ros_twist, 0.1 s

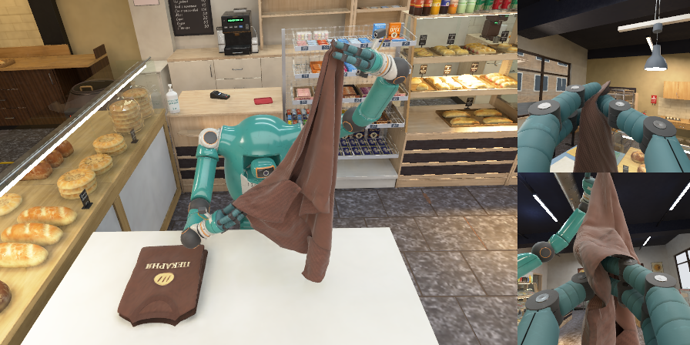R 554 -38 1223, -3 82 57, 100 5 -3, 0, tips 0 -7 146, 12 5 147, -12 3 147. L 555 225 1703, 45 -80 38, -87 -49 1, 0, tips 0 2 145, 12 -10 150, -12 -13 143. Base. Camera 1429 87 1910, -84 -7 -54, -4 100 -5

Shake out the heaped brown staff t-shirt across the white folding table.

right_twist: {linear: {x: 0.041, y: -0.087, z: 0.071}, angular: {x: -0.18, y: -0.08, z: -0.29}}
right_gripper: {position: 0.000}
right_thumb: {thumb_x: 0.000, thumb_y: 0.000, thumb_z: 0.000}
right_index: {index_x: 0.000, index_y: 0.000, index_z: 0.000}
right_middle: {middle_x: 0.000, middle_y: 0.000, middle_z: 0.000}
left_twist: {linear: {x: 0.037, y: 0.110, z: -0.033}, angular: {x: 0.13, y: 0.08, z: 0.17}}
left_gripper: {position: 0.000}
left_thumb: {thumb_x: 0.000, thumb_y: 0.000, thumb_z: 0.000}
left_index: {index_x: 0.000, index_y: 0.000, index_z: 0.000}
left_middle: {middle_x: 0.000, middle_y: 0.000, middle_z: 0.000}
cmd_vel: {linear: {x: 0.000, y: 0.000}, angular: {z: 0.00}}
